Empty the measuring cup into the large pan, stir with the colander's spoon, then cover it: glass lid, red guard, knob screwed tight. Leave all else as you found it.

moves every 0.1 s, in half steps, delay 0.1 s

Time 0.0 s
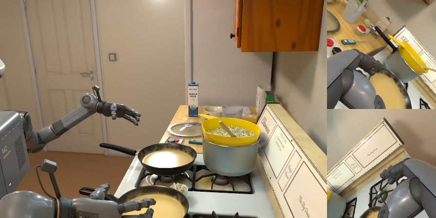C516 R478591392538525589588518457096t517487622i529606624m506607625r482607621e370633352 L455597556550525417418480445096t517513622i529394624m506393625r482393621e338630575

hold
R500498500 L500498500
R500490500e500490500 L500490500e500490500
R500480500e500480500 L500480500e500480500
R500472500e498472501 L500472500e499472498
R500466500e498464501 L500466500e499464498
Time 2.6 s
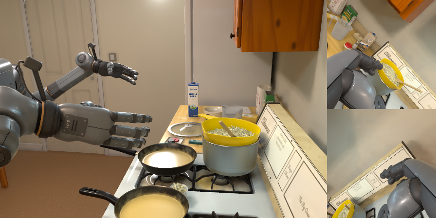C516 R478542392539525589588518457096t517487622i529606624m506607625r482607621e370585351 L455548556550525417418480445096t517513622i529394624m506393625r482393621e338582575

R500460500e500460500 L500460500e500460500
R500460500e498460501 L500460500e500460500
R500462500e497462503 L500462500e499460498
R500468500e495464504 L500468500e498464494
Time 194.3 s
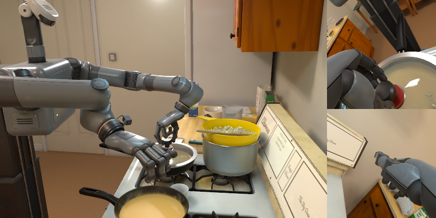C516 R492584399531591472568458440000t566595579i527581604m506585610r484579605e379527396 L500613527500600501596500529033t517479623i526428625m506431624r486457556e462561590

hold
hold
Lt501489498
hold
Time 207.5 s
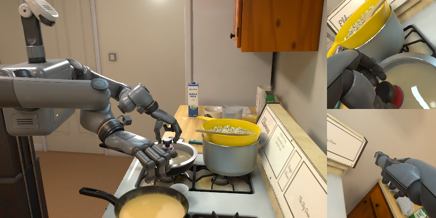C516 R492584399531591472568458440000t566595579i527581604m506585610r484579605e379527396 L500613527500600500400500496044t517484624i526423625m506424624r487460567e445581612

hold
L500500500
hold
Lt500497500i500502500m500502500
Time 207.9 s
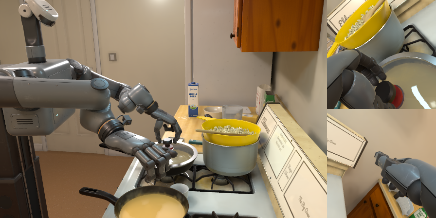C516 R492584399532591472568458440000t566595579i527581604m506585610r484579605e379527396 L500613528500600500400500497044t517484624i526423625m506423624r487460567e445581612

Lt500495500i500505500m500504500
Lt500495500m500504500
L500500500500504500500t500499500i500505500m500504500
L500500500500510500500t499501499i500504500m500504500
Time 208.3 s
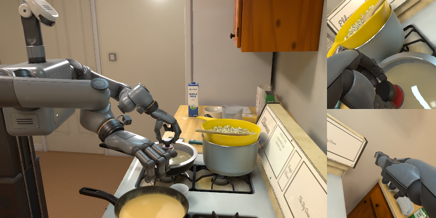C516 R492584399532591472568458440000t566595579i527581604m506585610r484579605e379527396 L500613528500600500400500497037t517481624i526427625m506426624r487460567e445581612

L501500502500528500500t500498499i500501500m500500501e493482525
L501500502500550500500t500492499i500502500m500501500r500500499
L500500500500576500500t501488498i500504499m500503499r500500497
L500500500500594500500t501485498i500506499m500505498
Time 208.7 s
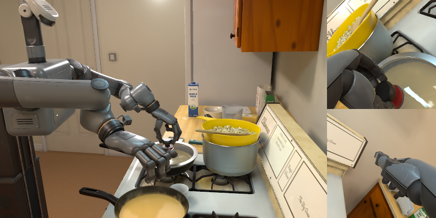C516 R492584399532591472568458440000t566595579i527581604m506585610r484579605e379527396 L500613527500600501403500526035t517480623i526428625m506428625r487460566e443578617

L501500502498600501500t500485497i499508498m500505498r500500497
L503500500498600501500r500500497
L503500500500598500500t500486497i499510498m500507498r500500497
L503500500500594500500r500500497
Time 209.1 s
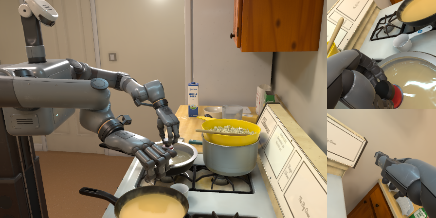C516 R492584399532591472568458440000t566595579i527581604m506585610r484579605e379527396 L500614528500600501447499585032t517477623i526428625m506429624r487460562e441568625

L503500500498596501500r500500497
L502500499498602501500
L500500497498604501500r500499498
L500500497501604502500
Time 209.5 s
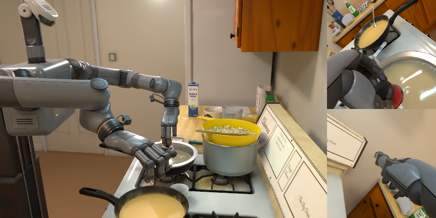C516 R492584399532591472568458440000t566595579i527581604m506585610r484579605e379527396 L500614528500600501519499598032t517477623i526428625m506429624r487460559e448563619

L499500496501604502500
L499500496500604500500r500499499
L499500496500594500500
L499500496501578502500e528484428
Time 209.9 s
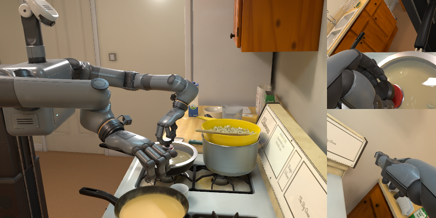C516 R492584399531591472568458440000t566595579i527581604m506585610r484579605e379527396 L500614527501600500582499557032t517478623i526428625m506429624r487458557e458563601

L499500496501550502500
L497500497501522502500
hold
hold
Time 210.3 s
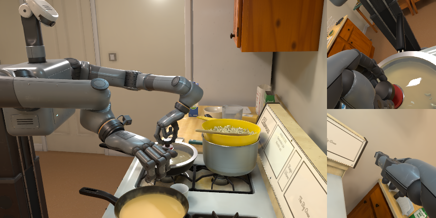C516 R492584399531591472568458440000t566595579i527581604m506585610r484579605e379527396 L500614527500600500596500529032t517478623i526429625m506430624r487458557e462561591

hold
hold
hold
hold
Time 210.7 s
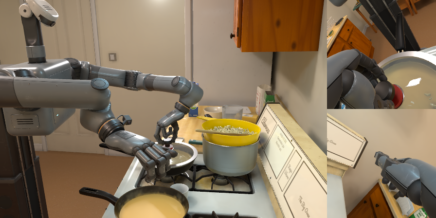C516 R492584399531591472568458440000t566595579i527581604m506585610r484579605e379527396 L500614527500600500596500529032t517478623i526429625m506430624r487458557e462561591

hold
hold
hold
hold
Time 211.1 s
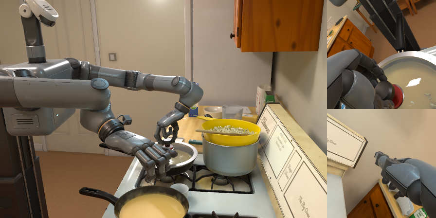C516 R492584399531591472568458440000t566595579i527581604m506585610r484579605e379527396 L500614527500600500596500529032t517478623i526429625m506430624r487458557e462561591

hold
hold
hold
hold
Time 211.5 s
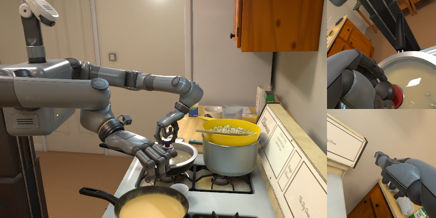C516 R492584399531591472568458440000t566595579i527581604m506585610r484579605e379527396 L500614527500600500596500529032t517478623i526429625m506430624r487458557e462561591

hold
hold
hold
hold
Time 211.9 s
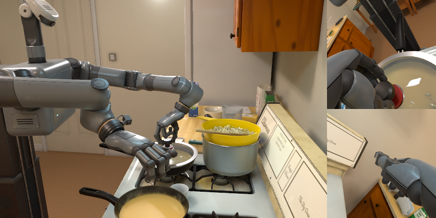C516 R492584399531591472568458440000t566595579i527581604m506585610r484579605e379527396 L500614527500600500596500529032t517478623i526429625m506430624r487458557e462561591

hold
hold
L499498496t499487498i499508499m500504499r500499499
L499498498500494500500t500495499i500503499m500502499
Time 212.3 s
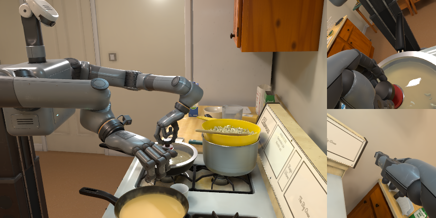C516 R492584399531591472568458440000t566595579i527581604m506585610r484579605e379527396 L500614527500600501596500529032t517478623i526429625m506430624r487458557e462561591

L500498500500468500500t500501500i500499500m500499500r500501500
L500498500500442500500r500501501
L501498502500420500500t500502500i500498500m500498500e471506573
L501498504498404501500t500502500i500498500m500498500
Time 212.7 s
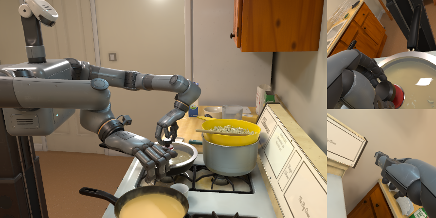C516 R492584399531591472568458440000t566595579i527581604m506585610r484579605e379527396 L501613527500600501582499557036t517480623i526427625m506428624r487458557e460563596

L501500504497396500500t501503500i500497500m500496500
L501500504499396498500i500497500
L500500503499398498500i500498500
L498500501500400500500m500499500r500500501
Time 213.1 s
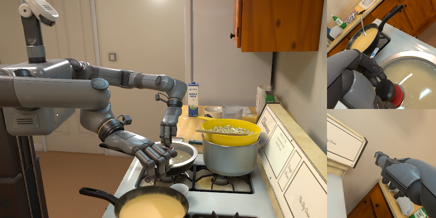C516 R492584399531591472568458440000t566595579i527581604m506585610r484579605e379527396 L501613528500600501518499598042t518483623i526423625m506425624r487458557e451564615

L497500500500404500500t499500500m500499500r500501504
L497502500499406498500r500501505e461538526
L497502500499404498500t499500500m500499500r500501506
L500502500499400498500r500501505e482560489
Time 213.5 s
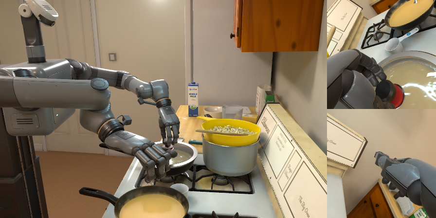C516 R492584399531591472568458440000t566595579i527581604m506585610r484579605e379527396 L500614528499600501447498585043t517483623i526423625m506424624r487459561e442566624

L500500500499396498500
L500500500500396497500r500500502
L500500497500408497500
L500500497502426499500r500500501
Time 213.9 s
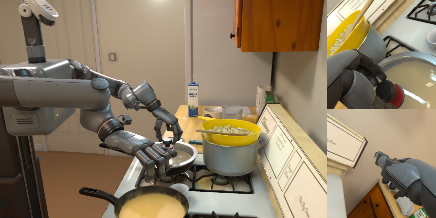C516 R492584399531591472568458440000t566595579i527581604m506585610r484579605e379527396 L500613528499600499403500525043t517483623i526423625m506423624r487460566e441578619

L500500500503454500500
L500500503502480499500
hold
hold
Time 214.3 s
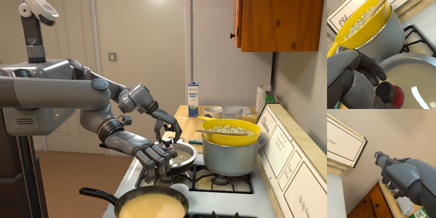C516 R492584399531591472568458440000t566595579i527581604m506585610r484579605e379527396 L500613528500600500400500496043t517483623i526423625m506423624r487460566e444583611

hold
hold
hold
L500500500501502502500t500498500i500503500m500502500
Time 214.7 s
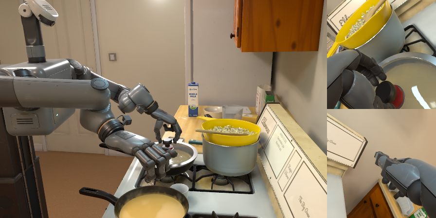C516 R492584399531591472568458440000t566595579i527581604m506585610r484579605e379527396 L500613528500600500400500496043t517483623i526423625m506423624r487460566e444583611

Lt500495500i499505500m500505500
L500500500500504500500i499505500
L500500500500508500500t500501500i499505500m500505500
L500500500500522500500t500501500i500505500m500504500e496486520
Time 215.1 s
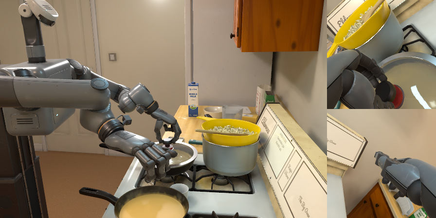C516 R492584399532591472568458440000t566595579i527581604m506585610r484579605e379527396 L500613528500600500400500499036t517481624i526428625m506428624r487460566e444583611

L501502502500536500500t500499500i500501500m500499500
L500502500500550500500t500490499i500504499m500502499r500500499
L498500501500560500500t501480496i499508498m500506498r500500497
L498500501500566500500t502473492i499513496m500511496
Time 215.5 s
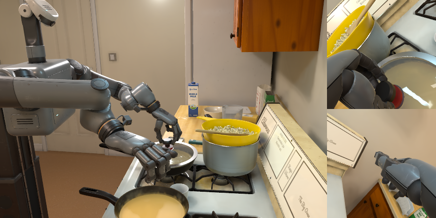C516 R492584399531591472568458440000t566595579i527581604m506585610r484579605e379527396 L500614527500600501404499530034t517480624i526429625m506430624r487460566e442580617

L503500500500566500500t502475493i499514496r500500497
L503498500498566501500t502475494i499517496m500511497r500500497e497460527
L502498499498566501500t503475493r500500497
L502498499500566500500r500500497
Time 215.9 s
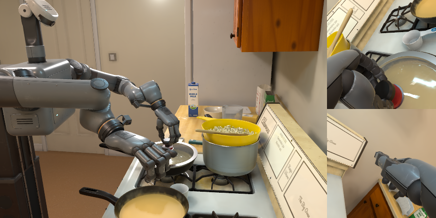C516 R492584399532591472568458440000t566595579i527581604m506585610r484579605e379527396 L500614528500600501431499572031t516478623i526429625m506431624r487460562e440572623

L500498500500566500500i499516496r500500497
L500498500500566500500
L500498500500566500500t502477494i499515496r500499498
L499498498498566501500
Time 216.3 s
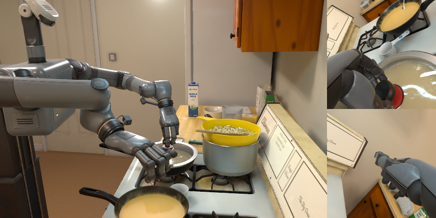C516 R492584399531591472568458440000t566595579i527581604m506585610r484579605e379527396 L500614527500600501474499597031t517478623i526429625m506431624r487460559e443566624

L499498498500566500500t502478494m500509497r500499499
L499498498500568500500i499514496r500499499
L499498498500568500500t503479495r500499499
L499498498500566500500r500499499
